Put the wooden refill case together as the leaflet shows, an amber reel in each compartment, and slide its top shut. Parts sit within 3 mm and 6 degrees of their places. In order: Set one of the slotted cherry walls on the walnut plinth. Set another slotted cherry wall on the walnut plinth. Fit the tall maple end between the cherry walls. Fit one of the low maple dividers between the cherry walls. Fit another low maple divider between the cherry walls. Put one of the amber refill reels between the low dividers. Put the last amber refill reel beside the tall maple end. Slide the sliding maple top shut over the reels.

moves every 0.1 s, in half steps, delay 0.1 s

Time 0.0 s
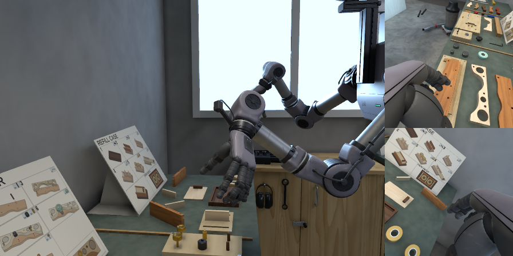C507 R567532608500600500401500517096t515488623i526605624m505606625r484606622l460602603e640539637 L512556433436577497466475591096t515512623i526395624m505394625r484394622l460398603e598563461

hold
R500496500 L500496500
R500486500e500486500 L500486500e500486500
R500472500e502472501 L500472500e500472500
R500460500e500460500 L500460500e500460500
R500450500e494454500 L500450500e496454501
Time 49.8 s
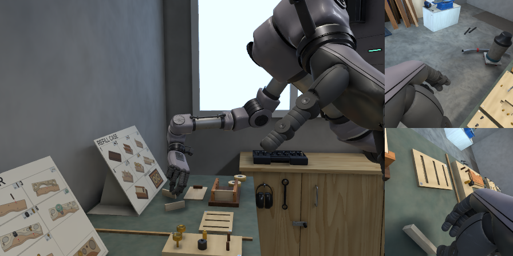C507 R483592528465592482546500411022t515529624i522566626m505565625r489540566l473537559e564526559 L531518325446577466425475561096t515512623i526395624m505394625r484394622l460398603e591525392

R500508500
R502522501
R502534501
R499540502
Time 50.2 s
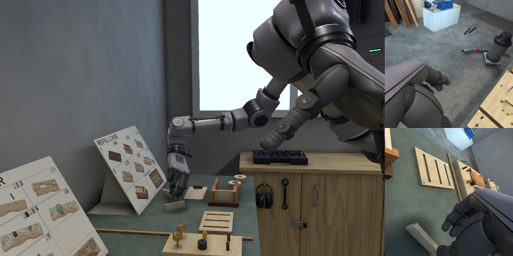C507 R483596528465592482546500411022t515529624i522566626m505565625r489540566l473537559e563527557 L531518325446577466425475561096t515512623i526395624m505394625r484394622l460398603e591525392

R499538502
R500532500
R500524500
R500520500
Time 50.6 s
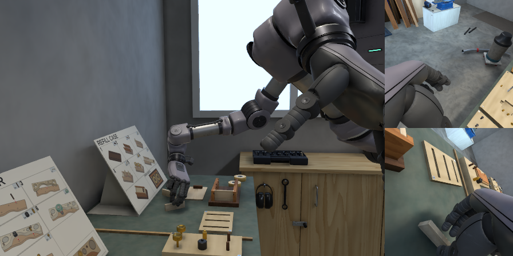C507 R483602528465592482546500411022t515529624i522566626m505565625r489540566l473537559e560527553 L531518325446577466425475561096t515512623i526395624m505394625r484394622l460398603e591525392

R500516500500500500500
hold
hold
hold
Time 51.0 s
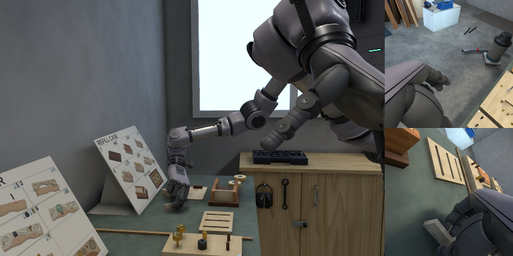C507 R483604528465592482546500411022t515529624i522566626m505565625r489540566l473537559e559527552 L531518325446577466425475561096t515512623i526395624m505394625r484394622l460398603e591525392

hold
Rt500504500i500496500m500496500
Rt500505500i499494500m500495500
Rt500505500m500495500
Rt500504500i499494500m500495500
Rt500504500i499494500m500495500
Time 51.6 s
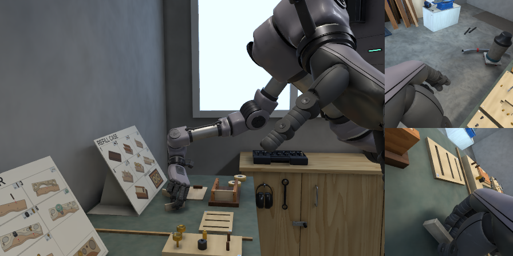C507 R483604528465592482546500411012t515533624i522560626m505560625r489540566l473537559e560527552 L531518325446577466425475561096t515512623i526395624m505394625r484394622l460398603e591525392

Rt500504500i499494500m500495500
Rt500504500i499493500m500495500
Rt501501499i500497499m500499499
Rt502512496i499493497m500495497r500500499l500500499
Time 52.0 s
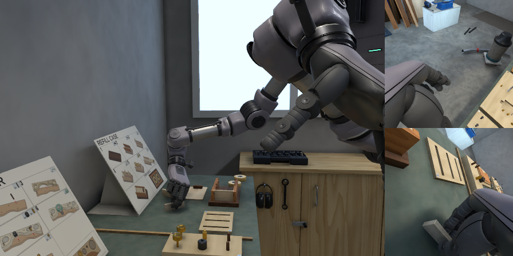C507 R483604528465592482546500411005t514535625i521555627m505556626r489540566l473537559e560527552 L531518325446577466425475561096t515512623i526395624m505394625r484394622l460398603e591525392

Rt503524490i499487494m500490494r500500497l500500498
Rt505533485i499486493m500487493l500500497
Rr500500497
R500490500t506533485i499485493m500487494r500500497l500500498
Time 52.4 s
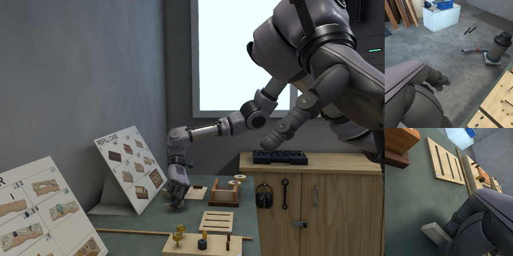C507 R483604528465592482546500411002t514537624i521553626m505554624r489540563l473537557e560527552 L531518325446577466425475561096t515512623i526395624m505394625r484394622l460398603e591525392

R500470500t505531486i499483492l500500498
R499448502m500486493r500500497l500500498
R499430502
R500420500i498481491m500485492r500501497l500501498
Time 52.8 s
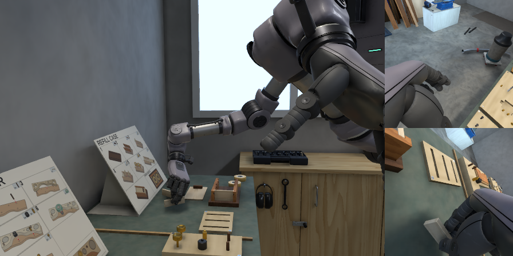C507 R483597528465592482546500411002t515538624i521555626m505555625r489540560l473537555e563527558 L531518325446577466425475561096t515512623i526395624m505394625r484394622l460398603e591525392

R501422498
R501432498
R500448500r500501498l500501498
R500470500
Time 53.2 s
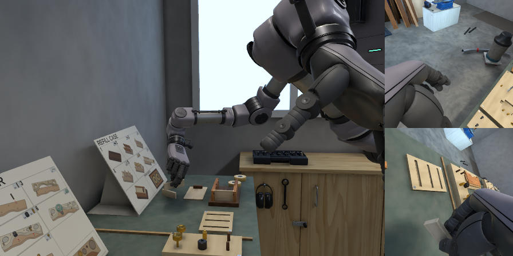C507 R483582528465592482545500411002t515538624i521555626m505555625r488541558l473538553e565523565 L531518325446577466425475561096t515512623i526395624m505394625r484394622l460398603e592525392

R500486500
hold
Rr500501499l500501499
hold
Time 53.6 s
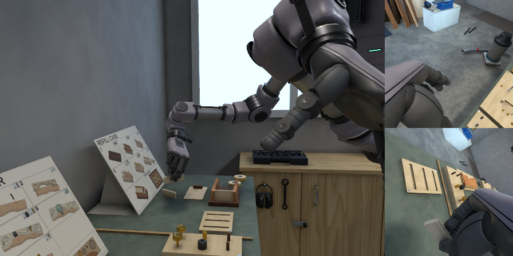C507 R483579528465592482546500411002t515538624i521555626m505555625r488543556l472540551e565523566 L531518325446577466425475561096t515512623i526395624m505394625r484394622l460398603e591525392

B500499496
B501497486
B503495472
B505492456
B507489444
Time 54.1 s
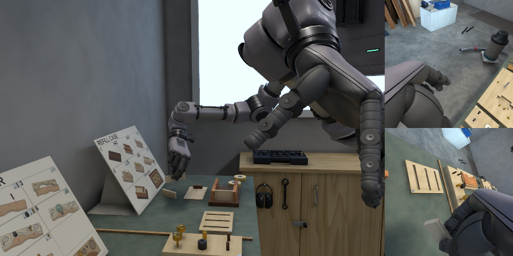C507 R485579537464592484541500409002t515538624i521555626m505555625r488543555l472540551e570523572 L522518331444577469429475565096t515512623i526395624m505394625r484394622l460398603e584525397

B508487434
B508485427
B508485424
B508485423
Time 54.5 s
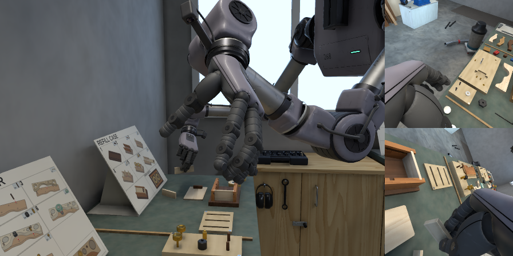C507 R493579563462592490525500403002t515538624i521555626m505555625r488543555l472540551e582523583 L496518354440577478440475576096t515512623i526395624m505394625r484394622l460398603e570525407

B508486427
B508487433
B506489444
B505492456
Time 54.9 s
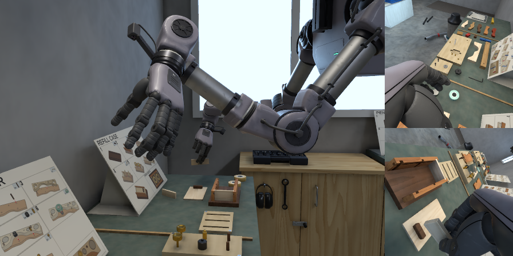C507 R512579597460592499502500400002t515538624i521555626m505555625r488543555l472540551e604522596 L467518393437577492459475588096t515512623i526395624m505394625r484394622l460398603e549525429

B503495471
B502498486
hold
hold
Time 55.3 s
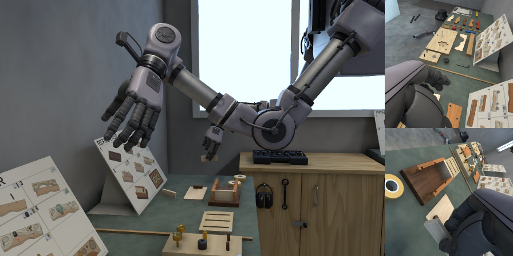C507 R520579607460592502495500400002t515538624i521555626m505555625r488543555l472540551e610523598 L460518406436577497466475591096t515512623i526395624m505394625r484394622l460398603e546525435

hold
hold
hold
R503500482
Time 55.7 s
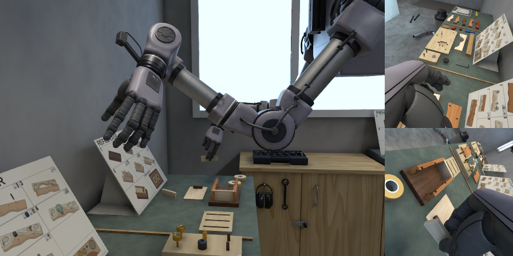C507 R520579606461592502495500400002t515538624i521555626m505555625r488543555l472540551e610523598 L460518406436577497466475591096t515512623i526395624m505394625r484394622l460398603e546525434

R509502463500502500500
R514504442498504499500
R518504430
R519504414496504501500
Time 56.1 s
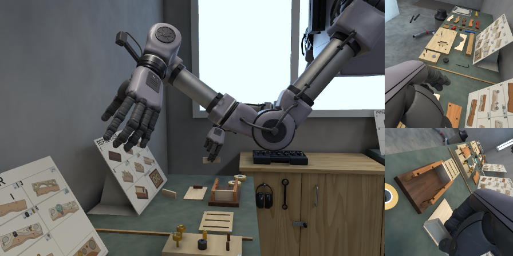C507 R522580596461592502493499400002t515538624i521555626m505555625r488543555l472540551e616526595 L460518406436577497466475591096t515512623i526395624m505394625r484394622l460398603e546525434

R522506402496506501500
R525508393496508501500
R525508393496506501500
R524510398496506501500
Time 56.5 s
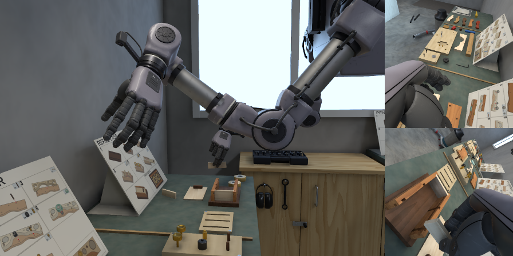C507 R527581575460592501489497401002t515538624i521555626m505555625r488543555l472540551e625533584 L460518406436577497466475591096t515512623i526395624m505394625r484394622l460398603e546525434

R521514406496506501500
R518520416496506501500t504529486
R515524433
R509526459498502499500
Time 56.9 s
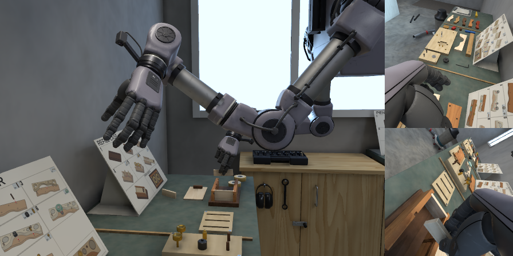C507 R531585558460592501485494401002t514538624i521554626m505555625r488543555l472540551e630539566 L460518406436577497466475591096t515512623i526395624m505394625r484394622l460398603e546525434

R505526478
R502518494
hold
R500500500
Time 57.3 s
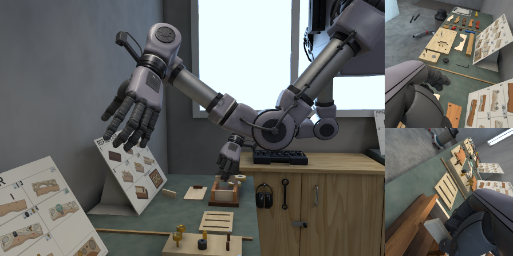C507 R532588555460592500484494401002t514538624i521554626m505555625r488543555l472540551e630540562 L460518406436577497466475591096t515512623i526395624m505394625r484394622l460398603e546525434

hold
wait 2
R498500499
hold
R498500499
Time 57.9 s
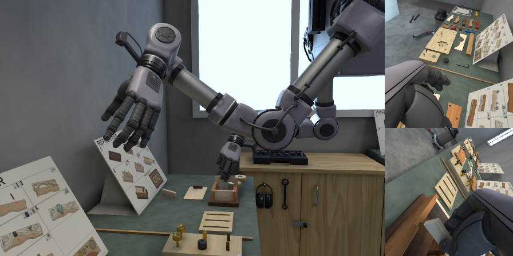C507 R532588555460592500485494401002t514538624i521554626m505555625r488543555l472540551e630541562 L460518406436577497466475591096t515512623i526395624m505394625r484394622l460398603e546525434

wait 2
R502506501500500506500
R504512499501500511500
R506512500
hold
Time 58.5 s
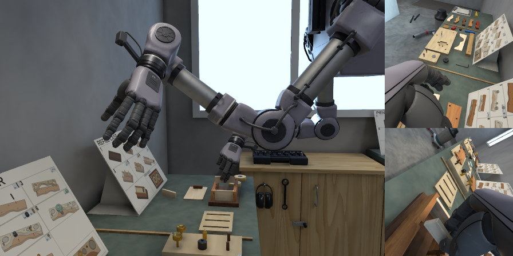C507 R532590555456590501485493401002t514538624i521554626m505555625r488543555l472540551e632540562 L460518406436577497466475591096t515512623i526395624m505394625r484394622l460398603e546525434

hold
hold
hold
R498502499501500503500
hold
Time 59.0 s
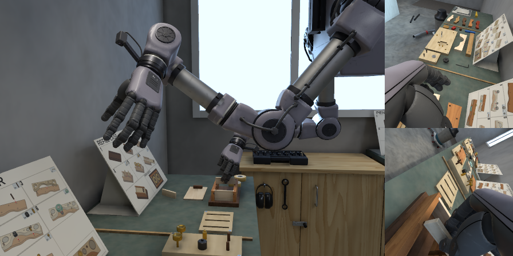C507 R532590555456590501485493401002t514538624i521554626m505555625r488543555l472540551e632540561 L460518406436577497466475591096t515512623i526395624m505394625r484394622l460398603e546525434

R501504498
R500506500
R500508500
R500508500
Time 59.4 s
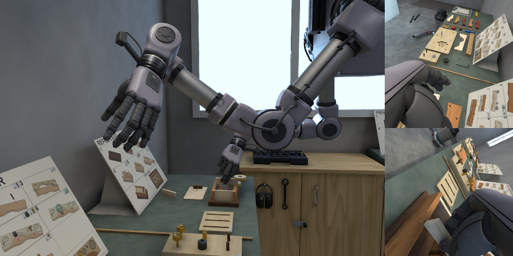C507 R532591555455589501485494401002t514538624i521554626m505555625r488543555l472540551e632540561 L460518406436577497466475591096t515512623i526395624m505394625r484394622l460398603e546525434

R500510500
R500512500
R500512500
R500512500
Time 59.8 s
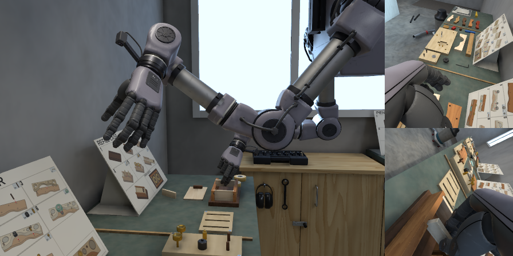C507 R532593555455589501485494401002t514538624i521554626m505555625r488543555l472540551e632541560 L460518406436577497466475591096t515512623i526395624m505394625r484394622l460398603e546525434

R500512500
R500512500
R500512500t504529487i498480490
R500512500
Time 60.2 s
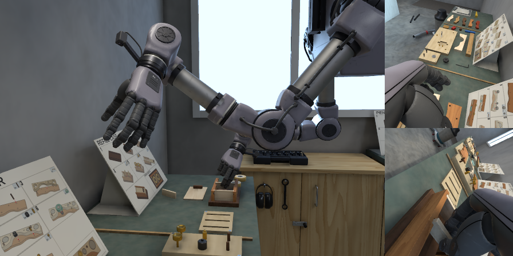C507 R532596555455589501485494401002t514538624i521554626m505555625r488543555l472540551e631541560 L460518406436577497466475591096t515512623i526395624m505394625r484394622l460398603e546525434

R500512500
R500512500
R500510500
R500510500
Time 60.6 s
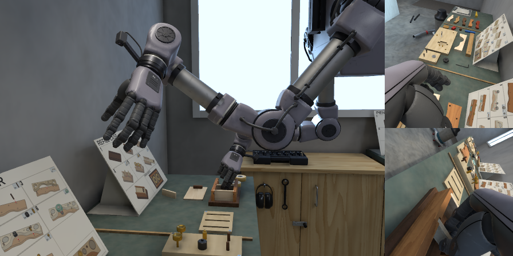C507 R532598555455589501485494401002t514538624i521554626m505554625r488543555l472540551e631541559 L460518406436577497466475591096t515512623i526395624m505394625r484394622l460398603e546525434

R500508500
R500508500
R500506500
R500508500
